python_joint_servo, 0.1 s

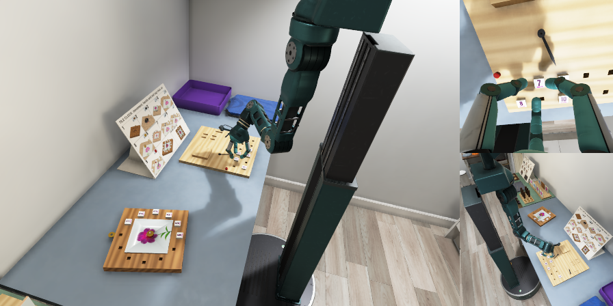R joints 62 1 95 40 -109 77, 272 -215 58, 1 1 -100, -64 -77 -1, 36, tips 0 -27 153, 23 13 153, -23 13 153. Torso joints 778. Base. Camera 148 841 857, 12 -79 -60, -97 -21 9
arm.servo_j([1.081, 0.023, 1.664, 0.697, -1.906, 1.352])
arm.gripper.move(0.036)
arm.move_thumb(0.000, -0.027, 0.153)
arm.move_index(0.023, 0.013, 0.153)
arm.move_middle(-0.023, 0.013, 0.153)
torso.move(0.778)
base.move(0.000, 0.000, 0.000)

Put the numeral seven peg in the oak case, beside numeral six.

arm.servo_j([1.087, 0.037, 1.578, 0.671, -1.851, 1.294])
arm.move_index(0.022, 0.013, 0.152)
